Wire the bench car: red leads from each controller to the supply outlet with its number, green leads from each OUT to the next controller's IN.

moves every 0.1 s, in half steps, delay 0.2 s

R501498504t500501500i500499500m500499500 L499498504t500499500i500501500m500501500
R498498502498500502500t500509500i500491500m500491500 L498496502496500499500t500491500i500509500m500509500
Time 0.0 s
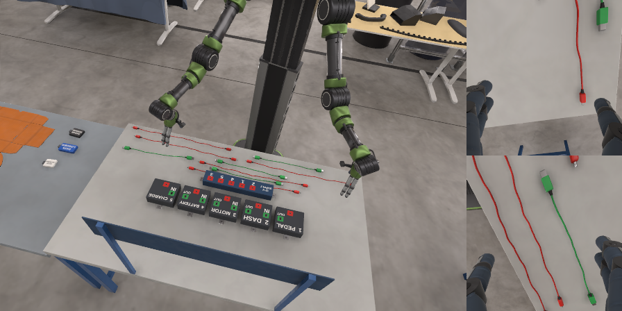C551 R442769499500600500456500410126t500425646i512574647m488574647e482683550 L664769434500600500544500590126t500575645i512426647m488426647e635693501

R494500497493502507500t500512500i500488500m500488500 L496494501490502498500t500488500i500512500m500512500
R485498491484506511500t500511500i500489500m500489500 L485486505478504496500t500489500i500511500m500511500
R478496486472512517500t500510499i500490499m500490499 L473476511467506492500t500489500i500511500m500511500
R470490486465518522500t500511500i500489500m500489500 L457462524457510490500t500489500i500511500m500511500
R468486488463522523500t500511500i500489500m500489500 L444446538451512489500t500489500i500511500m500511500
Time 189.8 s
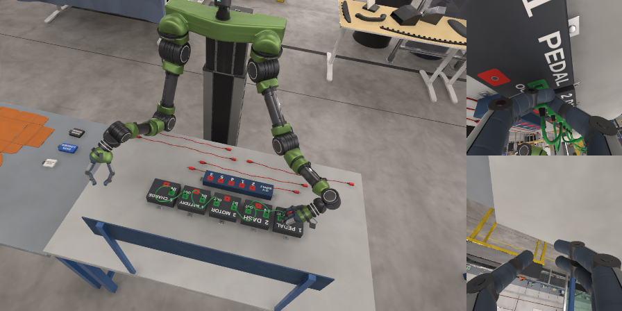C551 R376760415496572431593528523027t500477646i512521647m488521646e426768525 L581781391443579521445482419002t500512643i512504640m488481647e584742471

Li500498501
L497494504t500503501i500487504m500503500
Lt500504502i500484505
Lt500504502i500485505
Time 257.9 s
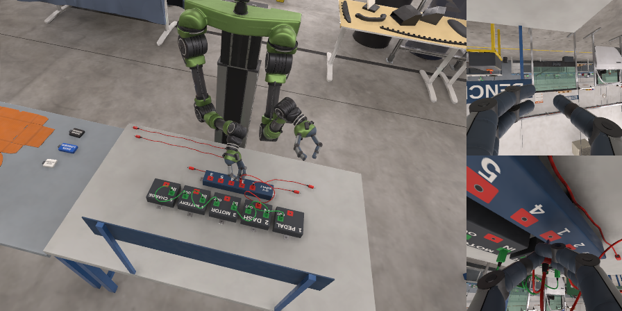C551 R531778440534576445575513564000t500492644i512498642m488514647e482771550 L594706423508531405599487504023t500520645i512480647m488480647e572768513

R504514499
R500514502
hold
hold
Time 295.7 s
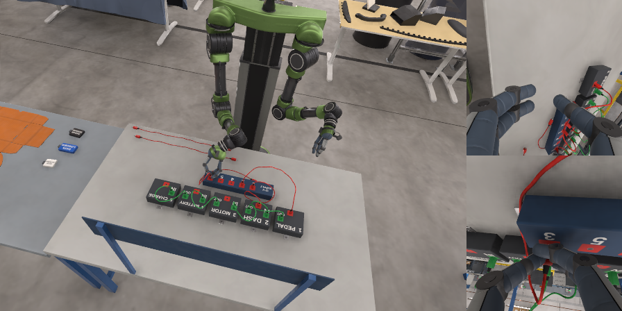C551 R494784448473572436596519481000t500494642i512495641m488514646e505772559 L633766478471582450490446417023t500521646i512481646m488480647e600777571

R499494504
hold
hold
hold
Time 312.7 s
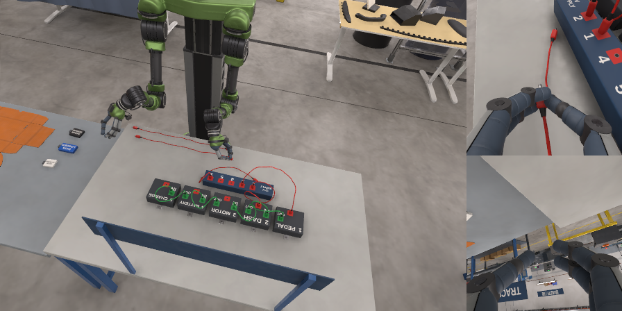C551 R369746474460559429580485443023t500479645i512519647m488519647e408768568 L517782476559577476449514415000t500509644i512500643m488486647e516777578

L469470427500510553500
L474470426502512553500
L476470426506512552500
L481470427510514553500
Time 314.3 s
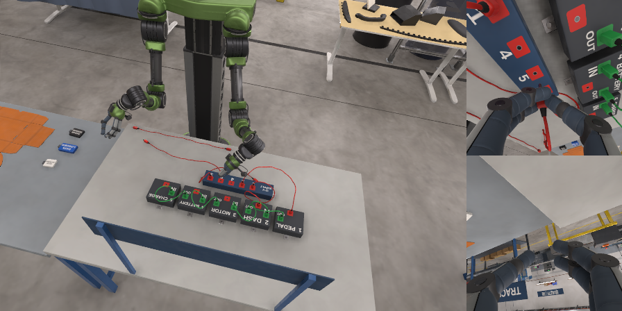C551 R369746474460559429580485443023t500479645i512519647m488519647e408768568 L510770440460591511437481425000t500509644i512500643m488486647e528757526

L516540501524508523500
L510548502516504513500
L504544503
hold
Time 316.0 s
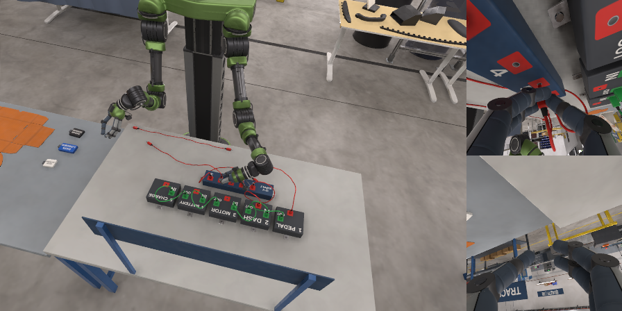C551 R369746474460559429580485443023t500479645i512519647m488519647e408768568 L511781440441575530436480426000t500510645i512500643m488487647e534750520

Lt500490496i500502499m500517492
Lt500488494i500504498m500519491
Lt500485493i500506497m500521490
Lt500483491i500507496m500522489
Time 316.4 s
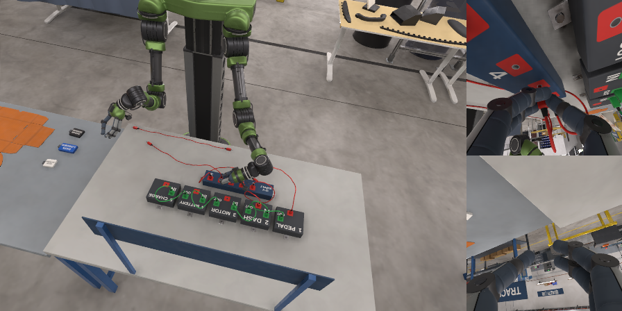C551 R369746474460559429580485443023t500479645i512519647m488519647e409768568 L511781440441574530436479426000t500510645i512500643m488487647e534750520

Lt500477487i500511493m500527485
L495506503t500469480i500517489m500534480
L493510505t500469479m500535478
L493514505
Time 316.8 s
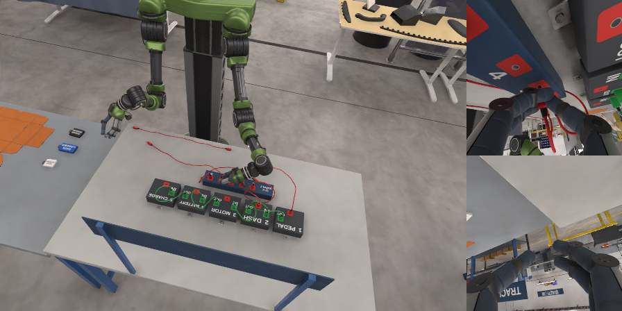C551 R369746474460559429580485443023t500479645i512519647m488519647e408768568 L511782440441574530436479426000t500509644i512503641m488487647e534750520

L493516505t500470481m500536478
L495520505
L495522505
L495520503
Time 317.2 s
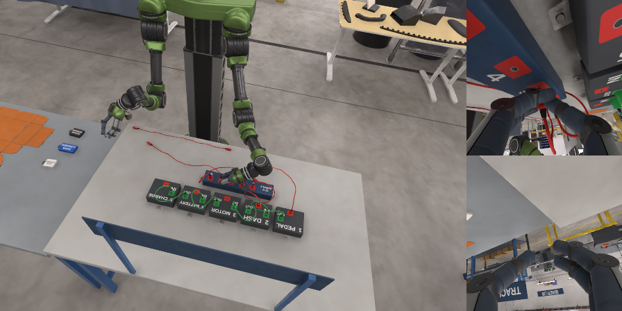C551 R369746474460558429580485443023t500479645i512519647m488519647e409768568 L510783440440574530436479426000t500508643i512505640m488487647e534750520

hold
hold
hold
Lt500468477m500532483
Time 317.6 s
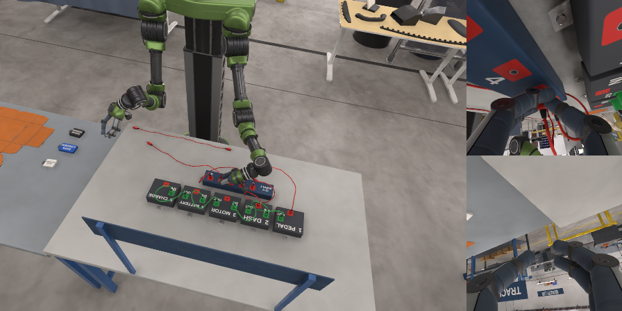C551 R369746474460558429580485443023t500479645i512519647m488519647e409768568 L510783440440574530436479426000t500508643i512505640m488487647e534750520

hold
L497512504
L497504504
L500494502
L500494502500500500500
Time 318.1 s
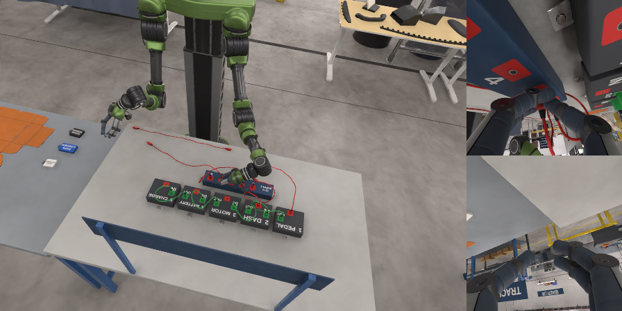C551 R369746474460558429580485443023t500479645i512519647m488519647e408768568 L510784440440574530436479426000t500506642i512505640m488486647e534750520

L500494502
hold
L500494502500500500500t500470479m500534482
Lt500472481i500513492m500533483
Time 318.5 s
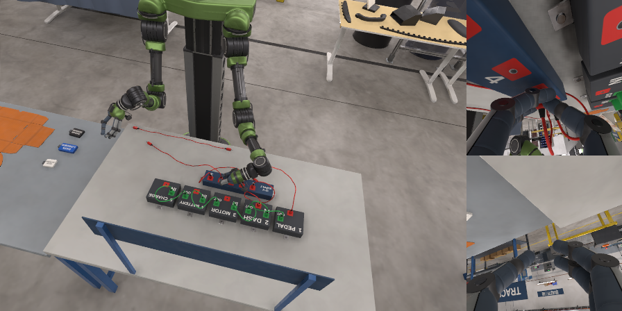C551 R369746474460559429580485442023t500479645i512519647m488519647e408768568 L510783440441574531436480426000t500506642i512505640m488485647e534750520

Lt500476485i500509494m500529486
Lt500474483i500511493m500531484
Lt500471480i500513491m500533482
Lt500476485i500511493m500527487
Lt500491496i500504498m500510497
Lt500501500i500499500m500499500
L500496502t500502500i500498500m500498500
Lt500503499i500497500m500497499
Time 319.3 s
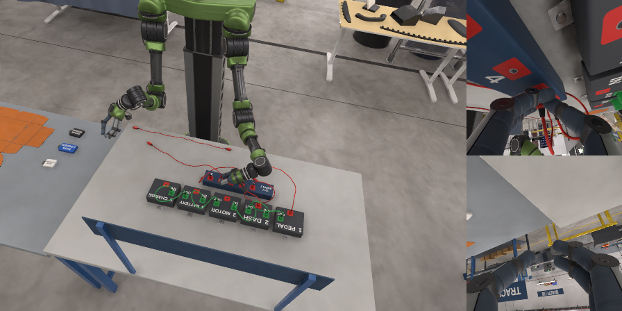C551 R369746474460559429580485443023t500479645i512519647m488519647e409768568 L510783440441574531436480426000t500507643i512505641m488485648e534750520

Lt500503499i500496500m500497499
Lt500508501i500484504m500495499
Lt500509502i500481505
Li500483505m500500499
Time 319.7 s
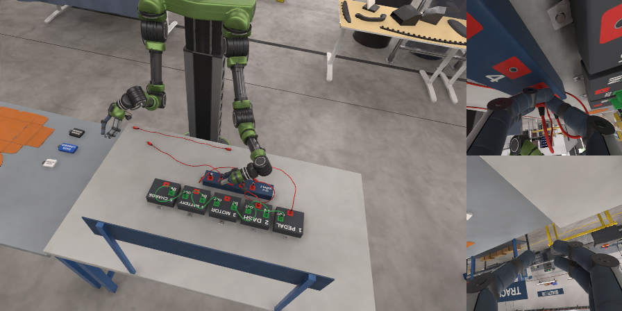C551 R369746474460559429580485443023t500479645i512519647m488519647e409768568 L510783440441574531436480426001t500510642i512502640m488481647e534750520

Lt500505502i500487504m500502500
L499496504i500494502
R503502507504496501500 L503488507
R506504509510492502500 L510476510498500502500i500498501m500501500
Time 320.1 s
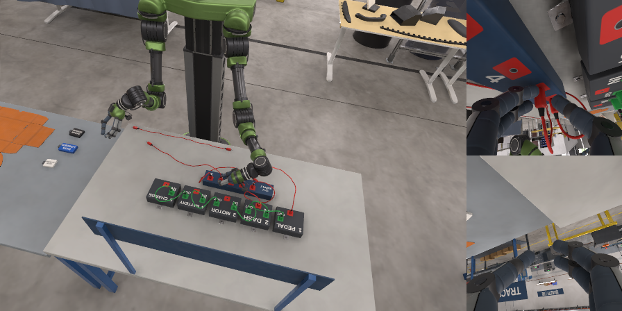C551 R369746474460559429580485443023t500479645i512519647m488519647e409768568 L510783440441574531436480426020t500519645i512484646m488479647e534750520

R515510515522482504500 L521456516i500499500
R521514520529476506500 L530438522
R526518523535470507500 L537424528496498501500
R528520524539468508500 L539414530494498501500
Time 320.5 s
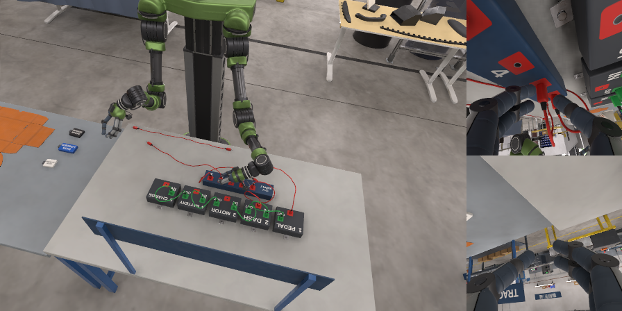C551 R370747475462561430583488445023t500479645i512519647m488519647e409768568 L511780441440574531436479426022t500520645i512481647m488480647e535751521

R528520524541466510500 L541400532484498497500
R528520522541466510500 L540386534475498493500
R528520522541466510500 L538374536467498490500
R528520522541466508500 L538366538462498487500
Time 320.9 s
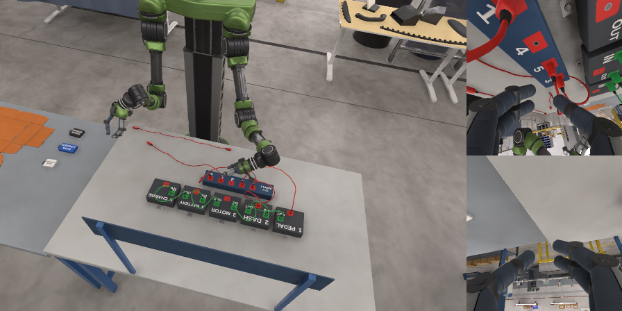C551 R374750478469571437590499456023t500479645i512519647m488519647e409769569 L516770444440575528437477426023t500520645i512481646m488480647e537752523

R528522522541466508500 L537362540458496484500
R528522522541466508500 L535362539458496484500
R529522520541466510500 L527374538458494484500
R529522520541466510500 L520388534458494484500
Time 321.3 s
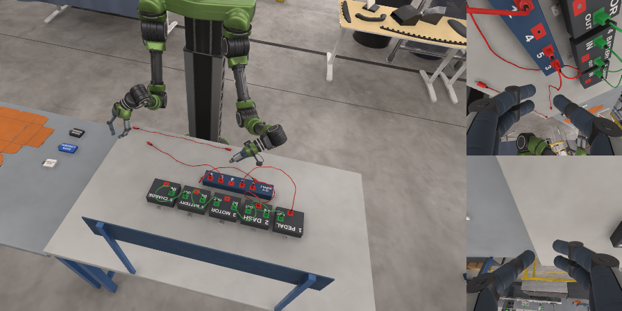C551 R379754481476584451596513476023t500479645i512519647m488519647e410768568 L523749449445583511436467431023t500520645i512481646m488480647e540753525

R529522520541466510500 L508412530456494483500
R527522519541466510500 L499434528454494483500
R527520519541466510500 L490456529454494485500
R527520519541466510500 L483476533454494487500
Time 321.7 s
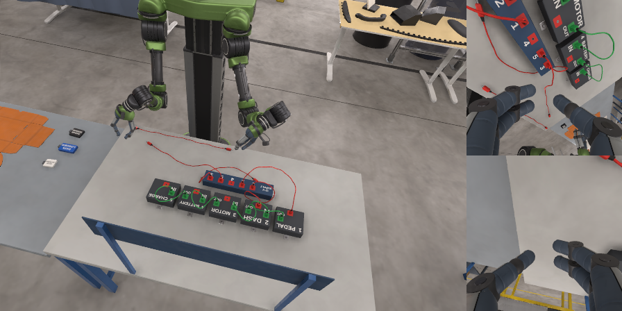C551 R384758485479592466598521498023t500479645i512519647m488519647e411768567 L528731454453587490435458437023t500520645i512481646m488480647e543752525

R527520519539466510500 L479506545457492490500
R527520519539468510500 L473536554461490490500
R527522519539468510500 L476550552471490494500
R527522519541466510500 L479550543480492496500
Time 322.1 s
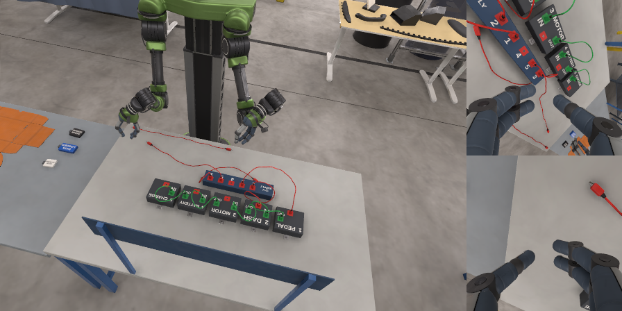C551 R388761488479596483595525520023t500479645i512519647m488519647e413768567 L526726457460586467433448446023t500520645i512481646m488480647e541758531

R526522521541466510500 L486536528
R527522519541466510500
R527520519541466510500 L495508507498500500500
R525520519541466510500
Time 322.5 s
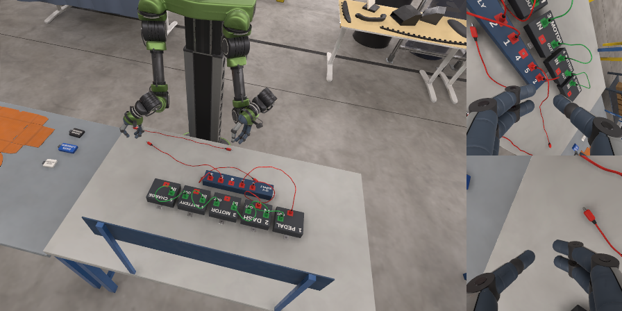C551 R392765491475597499588523541023t500479645i512519647m488519647e415767566 L523734464464582454434443450023t500520645i512481646m488480647e535767545

R524520521541466510500
R524520523539466510500
R524520523539466512500
R524520521539466512500
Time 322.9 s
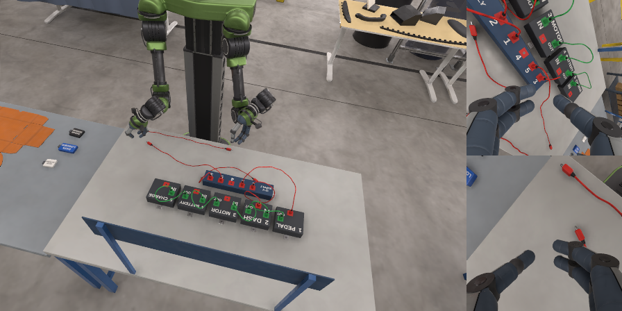C551 R396767493469594513579518559023t500479645i512519647m488519647e417767567 L523735464464581454434443451023t500520645i512481646m488480647e534768547

R524520521540466512500
R524520521540466512500
R522520521539464512500
R522518523539464512500
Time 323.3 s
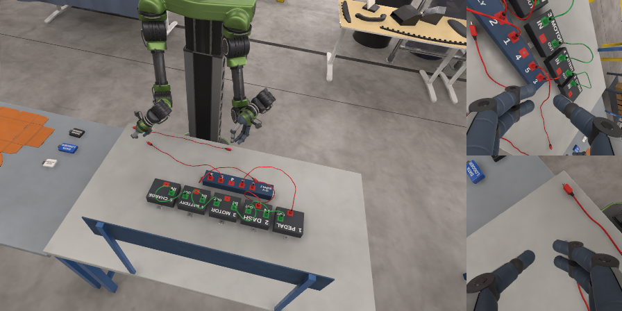C551 R400771497459587527565506576023t500479645i512519647m488519647e419768568 L523735465464581454434443451023t500520645i512481646m488480647e534768547

R522518523539464512500
R522518523539466512500
R522518521539466512500
R522520521539466512500
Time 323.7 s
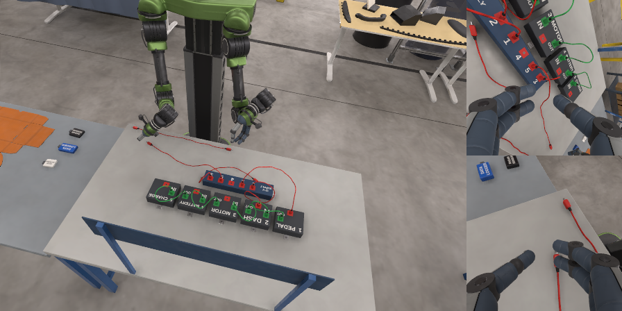C551 R403774500447577536549493587023t500479645i512519647m488519647e421769570 L523735464464581454434443451023t500520645i512481646m488480647e534768547

R519526518535468511500
R515534515529474508500
R510536512519482506500
R505534507
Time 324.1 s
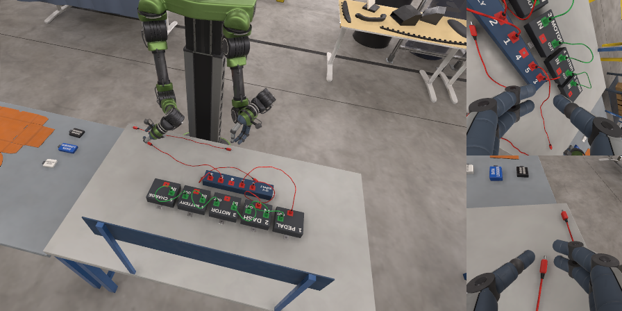C551 R406776503436566540534477591023t500479645i512519647m488519647e423770573 L523735464464581454434443451023t500520645i512481646m488480647e534768547

hold
R499514504
hold
hold
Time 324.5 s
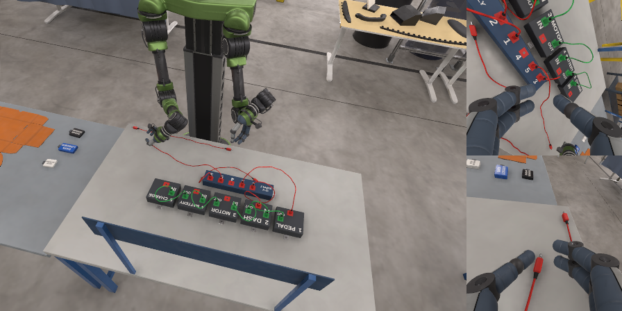C551 R408782504431560540528470591023t500479645i512519647m488519647e423770575 L523735464464581454434443451023t500520645i512481646m488480647e534768547

hold
hold
R498516502500502500500
R498534502
R496552501500504500500
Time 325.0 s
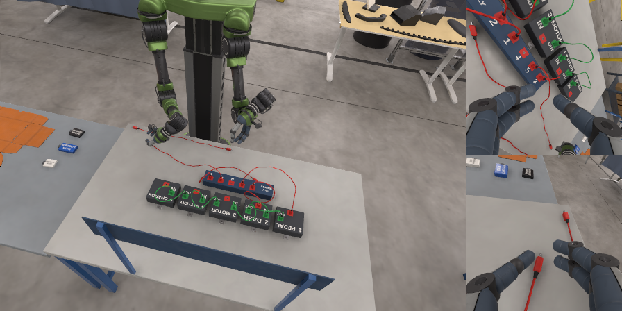C551 R408782504431560540527470592023t500479645i512519647m488519647e423771575 L523735464464581454434443451023t500520645i512481646m488480647e534768547

R495558503500506500500
R497556504
R497548504t500504500i500496500m500495500
R500534502t500505500i500495500m500494500
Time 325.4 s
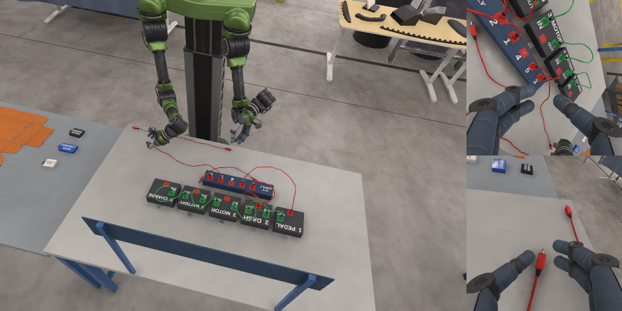C551 R407789504432560542529470591023t500479645i512519647m488519647e422771576 L523735464464581454434443451023t500520645i512481646m488480647e534768547

R500522502i500495500
Rt500505500i500495500m500494500
Rt500505500i500495500m500494500
Rt500505500i500495500m500494500
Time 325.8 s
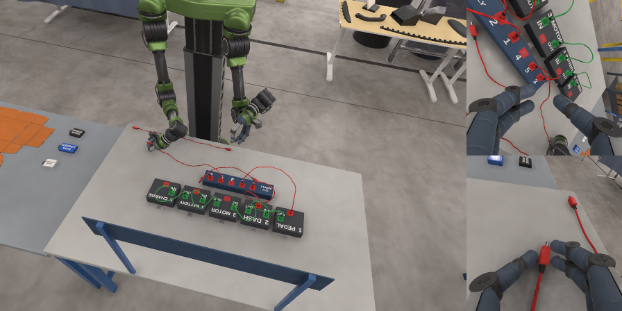C551 R407795504432560543530470590014t500483645i512515647m488515647e422771577 L523735464464581454434443451023t500520645i512481646m488480647e534768547

Rt500499500i500495500m500499499
Rt500499500i500494500
Ri500494500
Rt500506498i500497498m500494498
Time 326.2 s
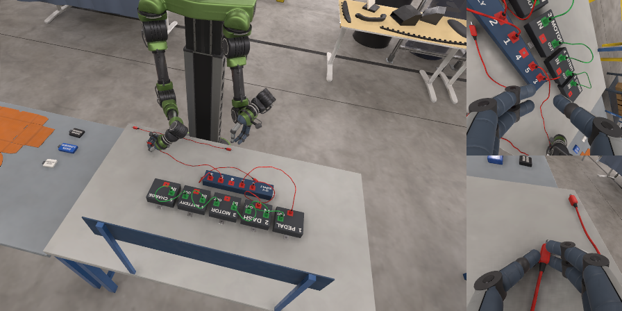C551 R407796504432560542530470591008t500486646i512510647m488512648e422771577 L523735464464581454434443451023t500520645i512481646m488480647e534768547

Rt500516493i500491495m500486495
Rt500525487i500485491m500479491
Rt500525486i500485491m500476489
Rt500521488i500489494m500474487
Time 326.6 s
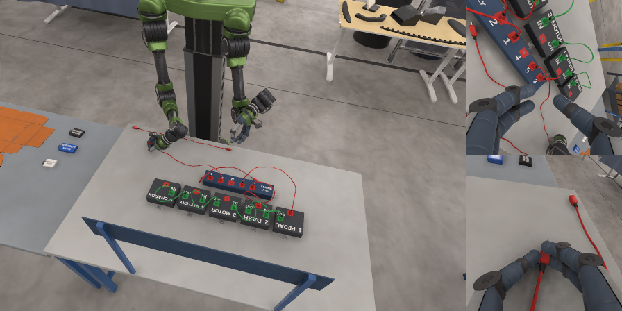C551 R407796505432560542530470591003t500488645i512504645m488512647e422771577 L523735464464581454434443451023t500520645i512481646m488480647e534768547

Rt500519490m500472486
R498496502
R498486502
R500470500498500498500
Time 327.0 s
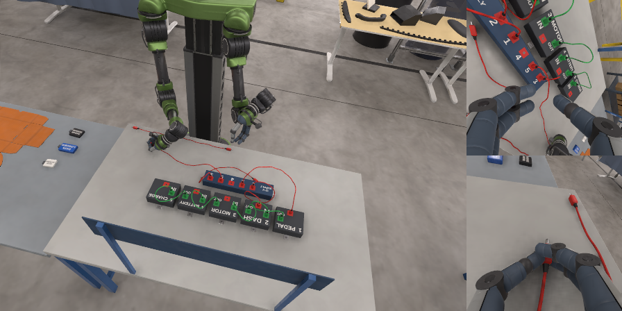C551 R407796505432560542530470591000t500492643i512498642m488514648e422771577 L523735464464581454434443451023t500520645i512481646m488480647e534768547

R501448494493502495500
R505432487487502491500
R509434475476504485500t500518491m500471485
R513448466469508480500
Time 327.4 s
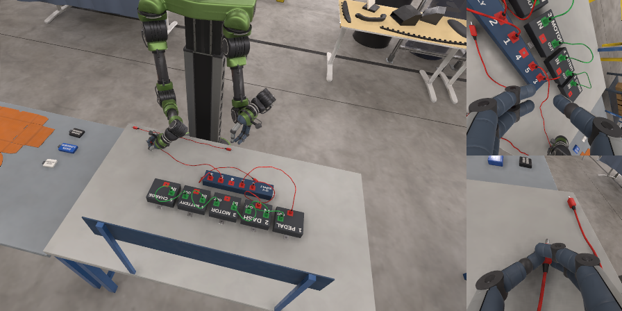C551 R407792504433561542530471591000t500492643i512498642m488514648e422771577 L523735464464581454434443451023t500520645i512481646m488480647e534768547

R516464460462510474500
R517474456461510472500
R517480452459512472500
R518482450459512470500
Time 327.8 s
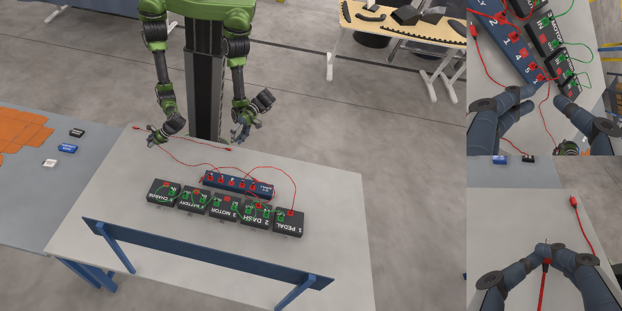C551 R410784499440572535531481593000t500492643i512497642m488513648e422770574 L523735464464581454434443451023t500520645i512481646m488480647e534768547

R518482450459512470500
R518482448461512470500
R518480448461512468500
R518480447461512468500m500470484
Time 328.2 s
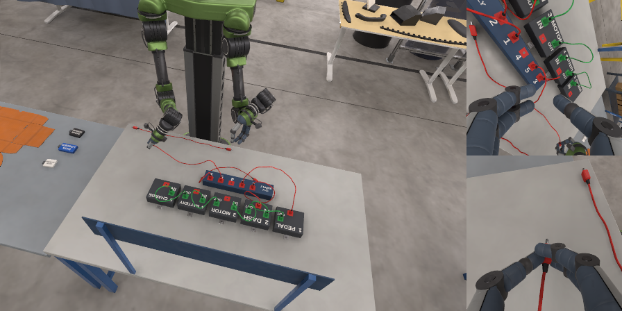C551 R413782491455587521535496594000t500492643i512497642m488513648e422769571 L523735464464581454434443451023t500520645i512481646m488480647e534768547

R518478447461512468500
R518478447462514466500
R519478445462514466500
R519478443462514464500
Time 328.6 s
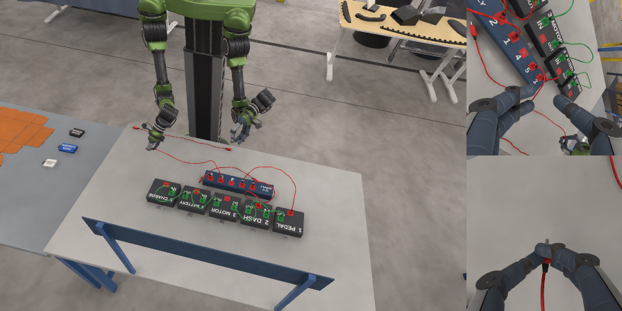C551 R416779484468595507540507591000t500492643i512497642m488513648e421768570 L523735464464581454434443451023t500520645i512481646m488480647e534768547

R522478441464514465500
R522478439466514463500
R524478437466514463500t500517491m500470483
R525478436467514461500
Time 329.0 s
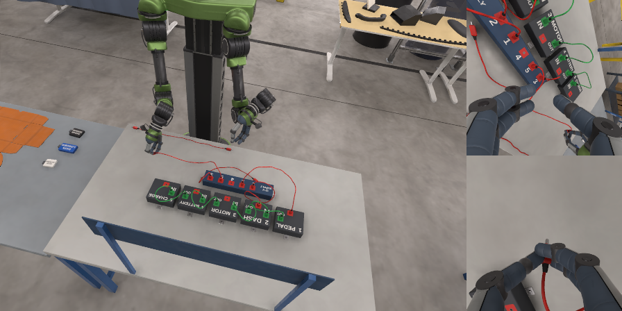C551 R420776473488598487550517585000t500492643i512497642m488513648e419768568 L523735464464581454434443451023t500520645i512481646m488480647e534768547

R527478432467514461500
R528478428469512461500
R531480423469512459500
R534482419471512460500
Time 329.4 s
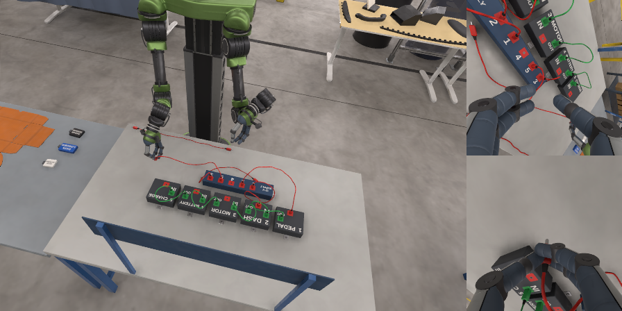C551 R424773463506596471560520577000t500491643i512497642m488513648e418767566 L523735464464581454434443451023t500520645i512481646m488480647e534768547

R537486413471512458500
R540494410473512458500
R536516419476510465500
R529536434481508472500t500517492
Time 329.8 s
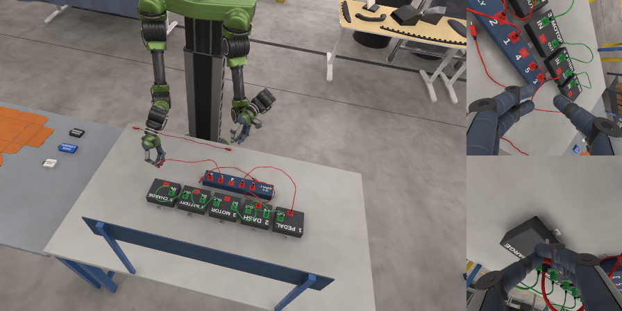C551 R430770450523587456569518570000t500491643i512497642m488513648e418765562 L523735464464581454434443451023t500520645i512481646m488480647e534768547

R518546459
R508544479494502491500
R503530494
hold
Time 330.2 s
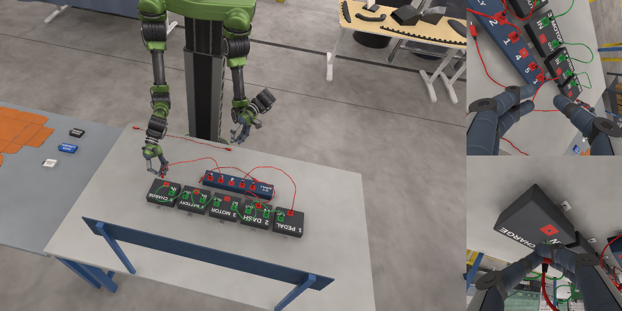C551 R435774438534577446574513566000t500491643i512497642m488513648e418764560 L523735464464581454434443451023t500520645i512481646m488480647e534768547

Rm500470483
hold
hold
hold
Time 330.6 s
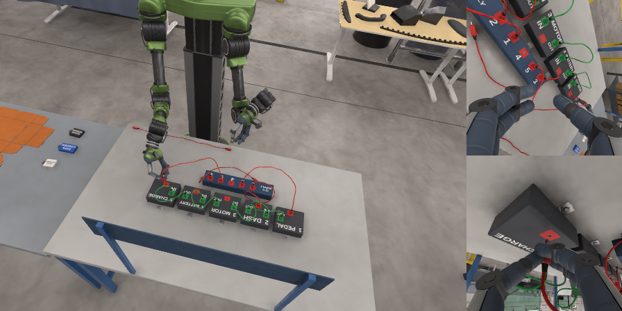C551 R436778437535576445575512565000t500491644i512497642m488513647e418764561 L523735465464581454434443451023t500520645i512481646m488480647e534768547

R500500500
R509504496499500504500
R518510489498500508500
R518514491498500508500t500517492m500469482
R513516494
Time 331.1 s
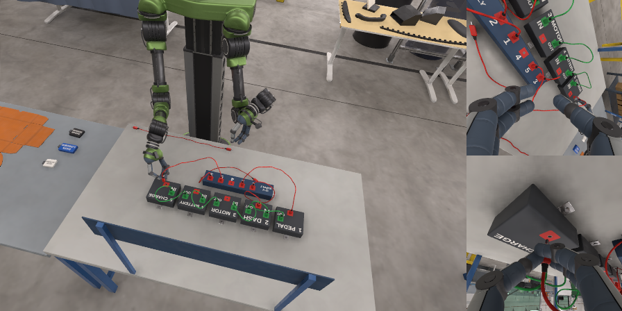C551 R436778437535576445575513565000t500491644i512497641m488513647e418764560 L523735464464581454434443451023t500520645i512481646m488480647e534768547

R504514499
R500512502
R498508502
hold
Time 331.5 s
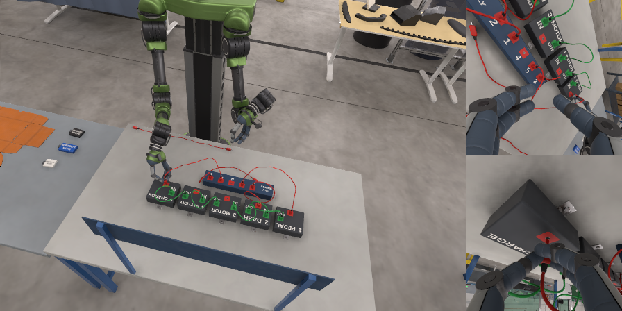C551 R439780435532577445574515565000t500491644i512497641m488512647e419763560 L523735464464581454434443451023t500520645i512481646m488480647e534768547

hold
hold
R500510498502500502500t500526485i500486491m500464476
R501514494t500528484i500484490m500462475
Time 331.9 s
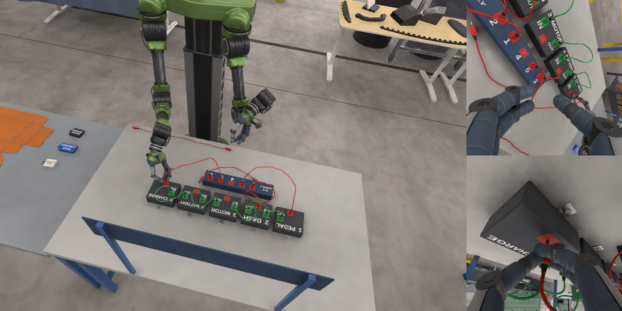C551 R439781435532577445574516565000t500491644i512497641m488512647e419764560 L523735465464581454434443451023t500520645i512481646m488480647e534768547

R502518492t500528483m500462474
R501524494i500486490
R499528496
R498532498504500501500
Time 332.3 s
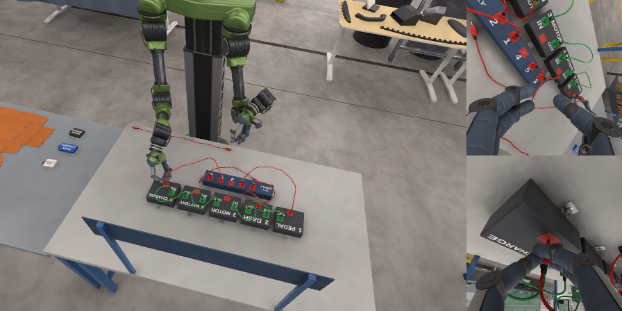C551 R439781434532577444574516565000t500491644i512494641m488512647e419763559 L523735465464581454434443451023t500520645i512481646m488480647e534768547

hold
Rt500532477m500467482
hold
hold
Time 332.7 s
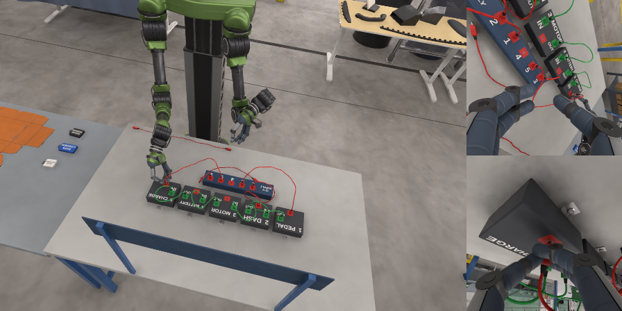C551 R439782434532577444574516565000t500491643i512494640m488512646e419763559 L523735465464581454434443451023t500520645i512481646m488480647e534768547

Rt500529480
hold
hold
R500510502t500515492i500493496m500481493
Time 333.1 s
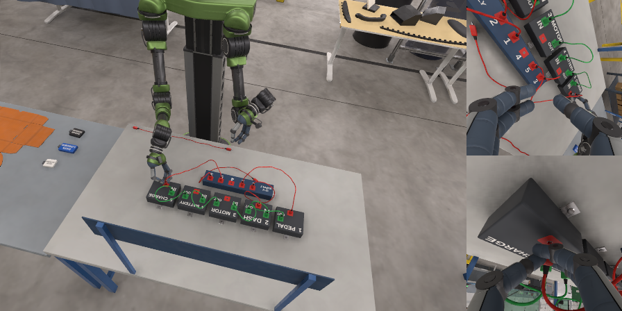C551 R439783434532577445574516565000t500494641i512494640m488514647e419763558 L523735465464581454434443451023t500520645i512481646m488480647e534768547

R500498502t500501500i500499500m500499500
R500496502t500499500i500501500m500501500
R500494502t500498500i500502500m500502500
R500488502t500500499
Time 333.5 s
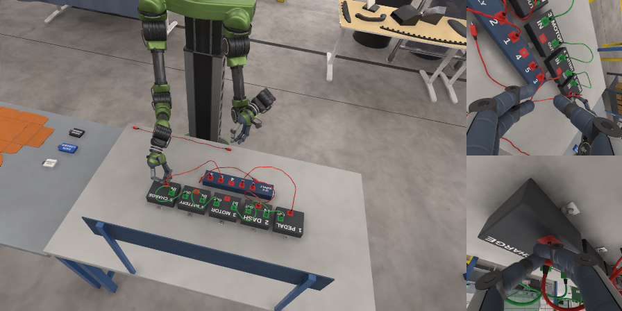C551 R439783434532577445574516565000t500493641i512495640m488515648e420763558 L523735465464581454434443451023t500520645i512481646m488480647e534768547

R500480502t500502499m500501499
R499474504m500500499
R499472504
R500478502
